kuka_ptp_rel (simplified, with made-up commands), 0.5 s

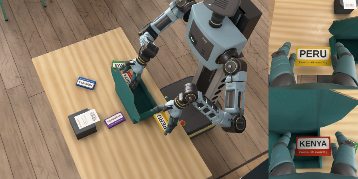R joints 47 8 -45 107 15 -108 141, 535 -29 130, 59 2 -81, -2 -100 -4, 112, tips 19 -66 131, 19 66 131, -19 59 134, -19 -59 134. L joints 39 55 -17 124 55 -102 128, 503 291 186, 55 0 -84, 0 -100 0, 112, tips 19 66 131, 19 -66 131, -19 -59 133, -19 59 134. Torso joints 616. Base. Camera 947 764 1567, -25 -43 -87, -89 45 4

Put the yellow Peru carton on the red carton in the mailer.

R: PTP_REL {A1 3.16, A2 -9.99, A3 -4.64, A4 -10.82, A5 -1.96, A6 -0.15, A7 2.72}
L: PTP_REL {A1 0.39, A2 -0.18, A3 -0.22, A4 -0.01, A5 -0.04, A6 -0.29, A7 0.09}
SET_torso({t1 -0.9})
